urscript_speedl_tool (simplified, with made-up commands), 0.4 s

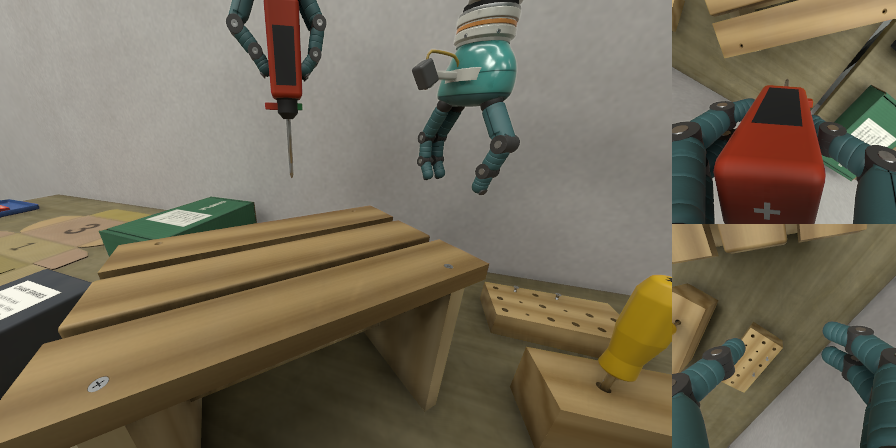R 166 61 334, 0 100 4, -35 -4 93, 64, tips 0 -42 146, 12 40 147, -12 40 147. L -72 -77 383, 5 100 0, -98 5 -19, 35, tips 0 24 143, 12 -28 147, -12 -28 147. Base. Head 0 22. Camera 1069, 0 38 93, 100 0 0

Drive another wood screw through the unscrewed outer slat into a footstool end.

right: speedl(in_tool([0.000, 0.000, 0.000, 0.00, 0.00, 0.00]), a=5)
right: rq_move(125)
right: set_thumb([0.000, 0.000, 0.000])
right: set_index([0.000, 0.000, 0.000])
right: set_middle([0.000, 0.000, 0.000])
left: speedl(in_tool([0.001, -0.001, 0.001, 0.00, 0.00, 0.00]), a=5)
left: rq_move(215)
left: set_thumb([0.000, 0.000, 0.000])
left: set_index([0.000, 0.000, 0.000])
left: set_middle([0.000, 0.000, 0.000])
set_base([-0.015, -0.130, -0.522])
set_head([0.00, 0.00])
